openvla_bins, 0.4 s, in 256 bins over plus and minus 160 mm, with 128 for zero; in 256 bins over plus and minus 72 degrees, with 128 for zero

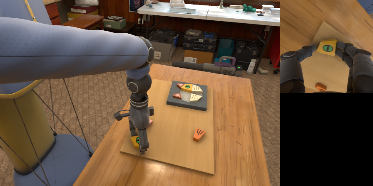R -1 180 754, 0 81 58, -23 -57 79, 65, tips 0 -44 176, 15 43 178, -15 43 178. Base. Camera 1393, 0 -81 -58

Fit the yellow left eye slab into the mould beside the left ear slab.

128 128 128 128 128 128 96 128 133 128 128 123 128 128 123 128 128 128 128
